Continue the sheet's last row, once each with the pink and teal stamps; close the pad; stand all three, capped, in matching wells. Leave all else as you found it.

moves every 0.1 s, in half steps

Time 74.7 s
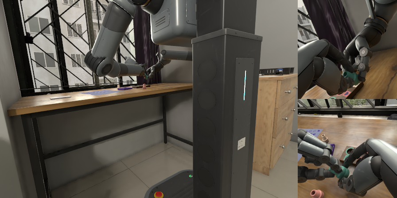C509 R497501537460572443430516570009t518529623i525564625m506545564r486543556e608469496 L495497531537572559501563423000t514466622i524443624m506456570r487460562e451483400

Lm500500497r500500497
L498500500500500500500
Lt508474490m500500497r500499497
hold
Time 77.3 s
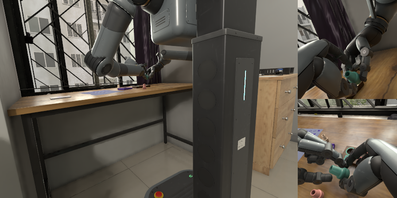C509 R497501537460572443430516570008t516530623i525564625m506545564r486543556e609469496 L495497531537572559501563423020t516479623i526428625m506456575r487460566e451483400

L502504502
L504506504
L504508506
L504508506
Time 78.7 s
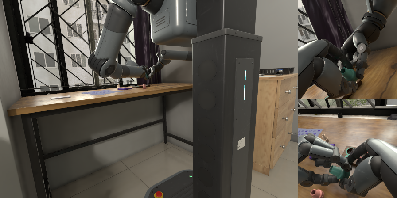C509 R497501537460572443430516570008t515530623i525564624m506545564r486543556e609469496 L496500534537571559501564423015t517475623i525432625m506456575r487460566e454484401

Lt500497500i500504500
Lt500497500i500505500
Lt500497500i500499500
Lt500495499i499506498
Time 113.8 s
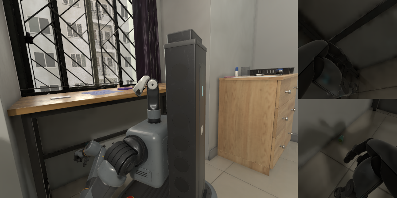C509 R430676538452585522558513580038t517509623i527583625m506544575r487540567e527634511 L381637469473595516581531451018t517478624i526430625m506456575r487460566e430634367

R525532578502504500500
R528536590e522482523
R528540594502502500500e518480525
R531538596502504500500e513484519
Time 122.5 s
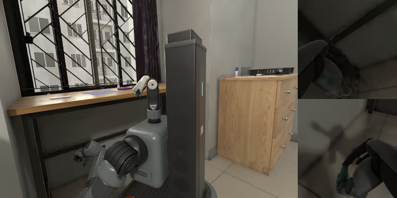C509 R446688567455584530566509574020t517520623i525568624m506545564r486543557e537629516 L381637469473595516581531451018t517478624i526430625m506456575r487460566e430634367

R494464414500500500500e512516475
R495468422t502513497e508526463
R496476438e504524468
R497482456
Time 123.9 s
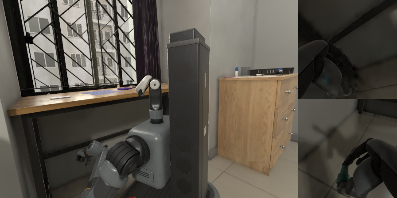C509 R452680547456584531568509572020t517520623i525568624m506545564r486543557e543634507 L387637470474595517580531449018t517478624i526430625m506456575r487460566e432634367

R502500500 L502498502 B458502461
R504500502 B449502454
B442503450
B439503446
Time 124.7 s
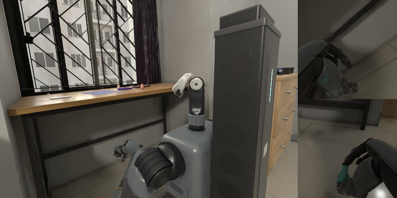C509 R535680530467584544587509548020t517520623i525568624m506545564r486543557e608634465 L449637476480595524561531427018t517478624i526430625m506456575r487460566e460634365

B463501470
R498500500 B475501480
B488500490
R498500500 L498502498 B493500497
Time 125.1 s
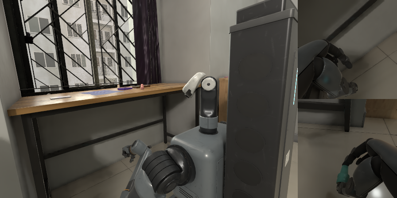C509 R549680523469584545589509544020t517520623i525568624m506545564r486543557e621634452 L460637474481595525557531424018t517478624i526430625m506456575r487460566e467634362

B487500498
B474500495
B461501492
L500498500 B450501490
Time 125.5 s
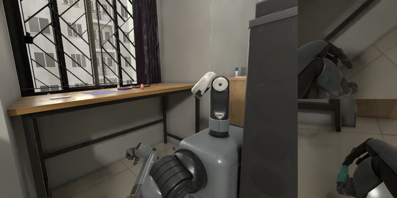C509 R559680513470584546590509542020t517520623i525568624m506545564r486543557e628634443 L470637466482595525556531423018t517478624i526430625m506456575r487460566e473634355

B443501490
B439501491
R500500500 B438501490
B439501490
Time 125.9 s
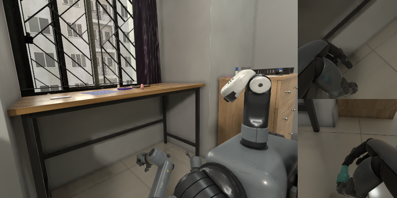C509 R580680492472584547592509539020t517520623i525568624m506545564r486543557e646634420 L489637447483595526553531421018t517478624i526430625m506456575r487460566e488634337

B443501490
B451501492
B460500494
B471500496
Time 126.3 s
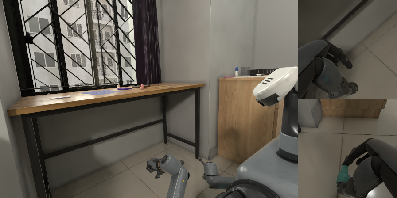C509 R595680475473584547592509537020t517520623i525568624m506545564r486543557e661634400 L503637433483595526551531420018t517478624i526430625m506456575r487460566e501634321

B484500497
hold
hold
hold
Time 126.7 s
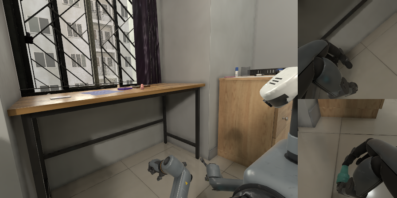C509 R596680473473584547592509537020t517520623i525568624m506545564r486543557e663634396 L505637431483595526551531420018t517478624i526430625m506456575r487460566e503634318

hold
B500500500
Rt503513497
hold
hold
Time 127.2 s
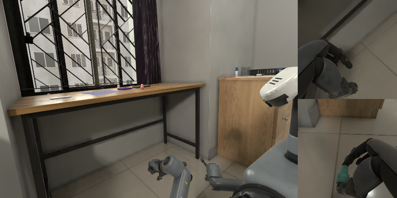C509 R596680473473584547593509537020t517520623i525569625m506545564r486543557e663634396 L505637431483595526551531420018t517478624i526430625m506456575r487460566e503634318

Rt503513498
R500496500 L500496500
R500488500t502513498e500488500 L500488500e500490500
R500482500e500480500 L500482500e500480498
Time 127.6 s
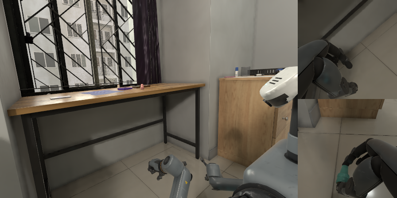C509 R596679473473584547593509537020t517520623i525569625m506545564r486543557e663633396 L505636431483595526551531420018t517478624i526430625m506456575r487460566e503633318

R500476500e500474500 L500476500e500474498
R500470500e500470500 L500472500e500470498
R500462500e500462500 L500462500e500464500
R500458500e500460500 L500458500e500460500
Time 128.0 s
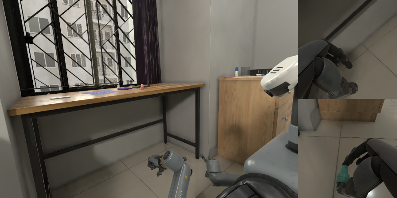C509 R596672473473584547593509537020t517520623i525569624m506545564r486543557e663626396 L505629431483595526551531420018t517478624i526430625m506456575r487460566e503626318

R500454500e500460500 L500452500e500458502
R500450500e500458500 L500450500e498458504
R500454500e500458500 L500454500e500458502
R500456500e500458500 L500456500e500458500
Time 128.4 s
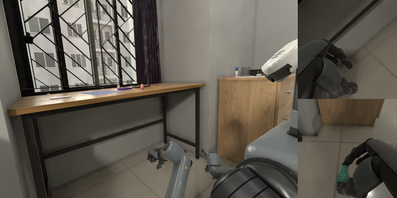C509 R596662473473584547592509537020t517520623i525569624m506545564r486543557e663617396 L505618431483595526551531420018t517478624i526430625m506456575r487460566e503617319

R500458500e500458500 L500458500e500458500
R500460500e500458500 L500460500e500458500
R500460500e500458500 L500460500e500458498
R500458500e500458500 L500458500e500458500
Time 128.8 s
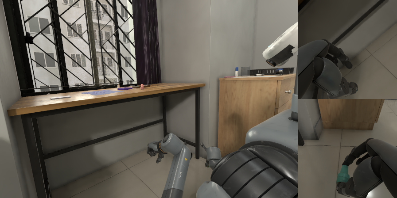C509 R596652473473584547593509537020t517520623i525569624m506545564r486543557e663608396 L505609431483595526551531420018t517478624i526430625m506456575r487460566e503608319

R500458500e500458500 L500458500e500458500
R500456500e500458500 L500456500e500458500
R500458500e500458500 L500458500e500458500
R500458500e500458500 L500458500e500458500
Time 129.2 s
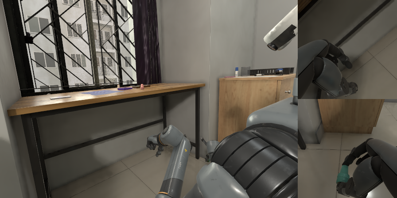C509 R596643473473584547592509537020t517520623i525569624m506545564r486543557e663599396 L505600431483595526551531420018t517478624i526430625m506456575r487460566e503598319

R500460500e500458500 L500460500e500458500
R500456500e500458500 L500456500e500458500
R500458500e500458500 L500458500e500458500
R500460500e500458500 L500460500e500458498
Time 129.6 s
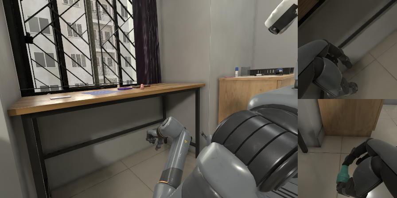C509 R596634473473584547592509537020t517520623i525569624m506545564r486543557e663589396 L505590431483595526551531420018t517478624i526430625m506456575r487460566e503589319

R500458500e500458500 L500458500e500458500
R500458500e500458500 L500458498e500458500
R500460500e500458500 L500460500e500460498
R500458500e500460500 L500458500e500460500
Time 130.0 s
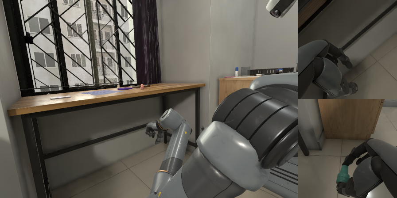C509 R596625473473584547593509537020t517520623i525569624m506545564r486543557e663580396 L504582431483595526551531420018t517478624i526430625m506456575r487460566e503580319

R500458500e500460500 L500458500e500460500
R500462500e500460498 L500460500e500460500
R500460500e500460500 L500460500e500460500
R500460500e502460500 L500460500e500460500
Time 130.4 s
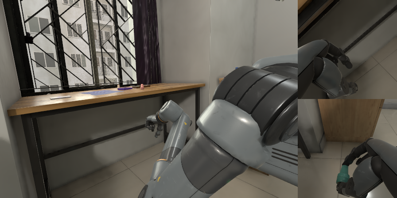C509 R596616473473584547592509537020t517520623i525569624m506545564r486543557e663571396 L504573431483595526551531420018t517478624i526430625m506456575r487460566e503571319

R500458500e502460500 L500458500e500460500
R500462500e500460500 L500462500e500460498
R500462500e500460500 L500462500e500460498
R500460500e500460500 L500462500e500460500
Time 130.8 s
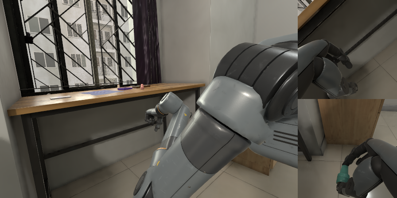C509 R596607473473584547593509537020t517520623i525569624m506545564r486543557e663562396 L505564431483595526551531420018t517478624i526430625m506456575r487460566e503562319

R500458498e500460500 L500458500e500460500
R500460500e500460500 L500458500e500460500
R500460500e500460500 L500460500e500460500
R500460500e500460500 L500462500e500460498
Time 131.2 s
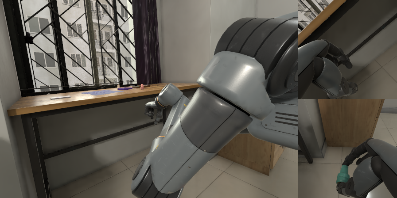C509 R596598473473584547592509537020t517520623i525569624m506545564r486543557e663554396 L504555431483595526551531420018t517478624i526430625m506456575r487460566e503553319

R500458500e500460500 L500458500e500460500
R500460500e500460500 L500458498e500460500
R500460500e500460500 L502460500e500460500
R500462500e500460500 L500464500e500460498
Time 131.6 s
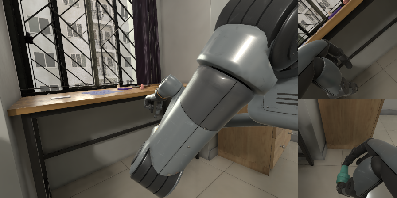C509 R596589473473584547592509537020t517520623i525569624m506545564r486543557e663545396 L505546431483595526551531420018t517478624i526430625m506456575r487460566e503544319

R500466500e500460498 L500466500e502460496
R500474500e500464498 L500474500e502464494
R500482498e500474500 L500482500e500476496
R500488500e502486500 L500488500e500488498
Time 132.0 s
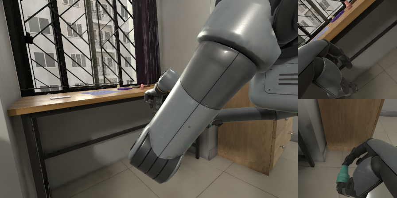C509 R596583473473584547592509537020t517520623i525569624m506545564r486543557e663537396 L505540431483595526551531420018t517478624i526430625m506456575r487460566e503537318

R500492500
L500496500
hold
hold
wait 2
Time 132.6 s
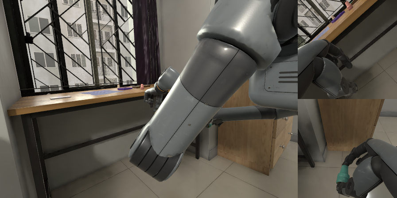C509 R596583473473584547593509537020t517520623i525569624m506545564r486543557e663537396 L505539431483595526551531420018t517478624i526430625m506456575r487460566e503536318

R500496500 L500496500
R500488500e500488500 L500490500e500490500
R502478500e500476500 L500478500e500478498
R500468500e500466500 L500468498e500466498
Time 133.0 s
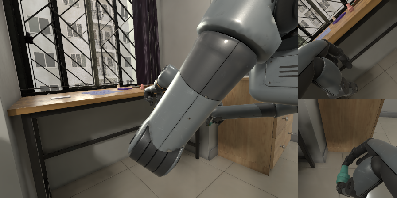C509 R596579473473584547593509537020t517520623i525569624m506545564r486543557e663534396 L505536431483595526551531420018t517478624i526430625m506456575r487460566e503534318

R500460500e500462500 L500460498e500460500
R500450500e500458500 L500450500e498458504
R500448500e502458500 L500448500e498458504
R500456500e500460500 L500454500e500458502
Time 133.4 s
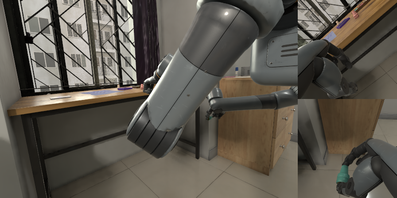C509 R596568473473584547592509537020t517520623i525569624m506545564r486543557e663525396 L505526431483595526551531420018t517478624i526430625m506456575r487460566e502525319

R500460500e500460500 L500458500e500460500
R500460500e500460500 L500460500e500460500
R500458500e500460500 L500458500e500460500
R500460500e500460500 L500460500e500460500
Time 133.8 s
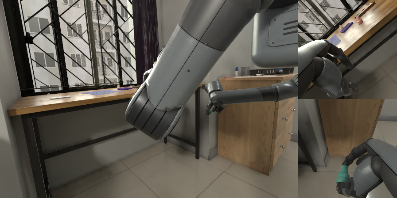C509 R596560473473584547592509537020t517520623i525569624m506545564r486543557e663517396 L504516431483595526551531420018t517478624i526430625m506456575r487460566e503516319

R500460500e500460500 L500460500e500460500
R500462500e500460500 L500462500e500460500
R500460500e500460500 L500460500e500460500
R500458500e500460500 L500460500e500460500
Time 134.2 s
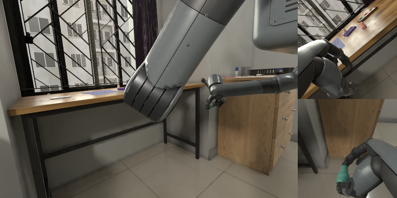C509 R596551473473584547592509537020t517520623i525569624m506545564r486543557e663508396 L504508431483595526551531420018t517478624i526430625m506456575r487460566e503507319

R500458500e500460500 L500458500e500460500
R500460500e500460500 L500460500e500460500
R500462500e500460500 L500462500e500460498
R500460500e500460500 L500460500e500460500
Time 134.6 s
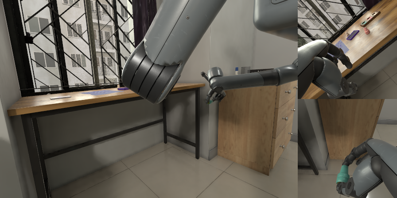C509 R596542473473584547593509537020t517520623i525569624m506545564r486543557e663499396 L504499431483595526551531420018t517478624i526430625m506456575r487460566e502498319

R500460498e500460500 L500460500e500460500
R500462498e500460500 L500460500e500460500
R500464500e500460500 L500464498e500460498
R500472500e500460500 L500472498e502462494
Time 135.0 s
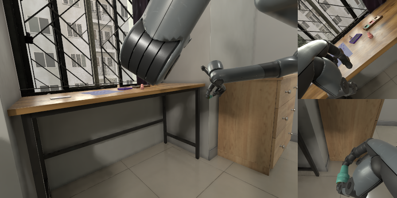C509 R596535473473584547593509537020t517520623i525569624m506545564r486543557e663490396 L504491431483595526551531420018t517478624i526430625m506456575r487460566e502490319

R500482500e500472498 L500484500e502474496
L500494500
hold
hold
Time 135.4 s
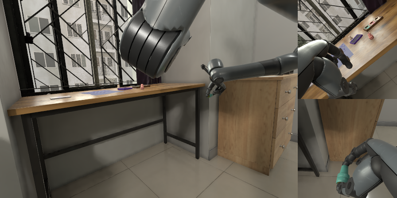C509 R596533473473584547592509537020t517520623i525569624m506545564r486543557e663487396 L504490431483595526551531420018t517478624i526430625m506456575r487460566e503486318

hold
hold
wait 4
R475486490500492500500 L483498483
R448474479502484502500 L461498465500502500500
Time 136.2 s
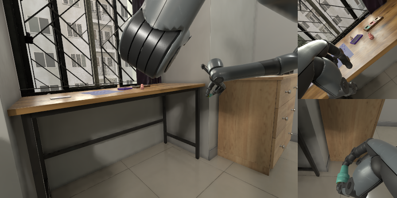C509 R595532472472584547592509539020t517520623i525569624m506545564r486543557e662487396 L503489430483595526551531420018t517478624i526430625m506456575r487460566e502486317

R428462471502480502500 L446498450502502500500
R417456466502476502500e475502516 L436498440502502502500
R413456464502474502500e473500520 L432496437502504502500
R413458466502474504500e467502518 L434496436
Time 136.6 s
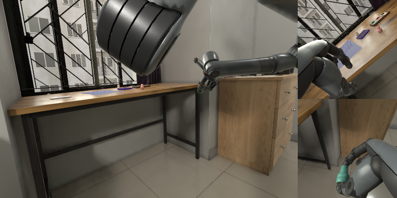C509 R577523465463583543583509554020t517520623i525569625m506545564r486543557e657487399 L490489418483594528549533419018t517478624i526430625m506456575r487460566e498484301

R411456466502474504500e463502517 L434496436500502500500
R411456466502474502500e459500519 L434496438500502500500
R413456466500474502500e457500519 L438498442502502502500
R413456466500474504500e455500519 L444498450502502502500
